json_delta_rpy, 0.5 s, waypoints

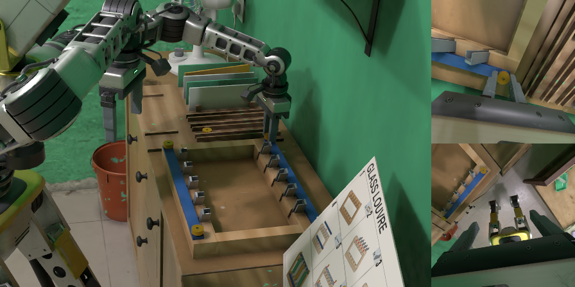R 278 -24 326, 0 0 -100, 0 -100 0, 110. L 469 489 68, 0 0 -100, -58 82 0, 24. Base. Camera 742 -1078 941, -22 84 -50, 96 29 5

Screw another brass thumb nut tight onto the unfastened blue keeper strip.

{"right": {"position": {"x": 0.0, "y": 0.0, "z": -0.1}, "rotation": {"roll": 0.0, "pitch": -0.1, "yaw": 0.0}}, "left": {"position": {"x": -0.7, "y": 0.2, "z": 1.0}, "rotation": {"roll": 0.0, "pitch": 0.0, "yaw": 47.1}, "grip": 0.36}, "base": {"forward": -0.1, "left": 0.0, "turn_left": 0.0}}
